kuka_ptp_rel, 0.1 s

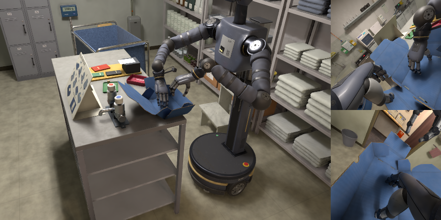R joints 64 25 -77 84 83 -55 -29, 537 5 866, 1 0 -100, 17 98 0, 82, tips 15 -1 124, 21 95 125, 3 96 124, -13 96 122, -28 96 106. L joints 45 51 -37 121 52 -73 25, 534 182 1021, 17 -7 -98, -87 45 -19, 43, tips 15 -16 125, 21 -75 125, 4 -74 125, -13 -75 122, -28 -78 109. Torso joints 707. Base. Camera 1153 1306 1748, -36 -75 -55, -91 42 2

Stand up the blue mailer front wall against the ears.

L: PTP_REL {A1 0.98, A2 -0.66, A3 -0.51, A4 -2.14, A5 3.48, A6 0.66, A7 -4.89}
L: GRIP(36.8)
L: SET_thumb({thumb_x 0.3, thumb_y -4.7, thumb_z -1.5})
L: SET_index({index_x -0.5, index_y 4.0, index_z -1.0})
L: SET_middle({middle_x 0.0, middle_y 2.1, middle_z -1.0})
L: SET_ring({ring_x 0.0, ring_y 1.8, ring_z 0.1})
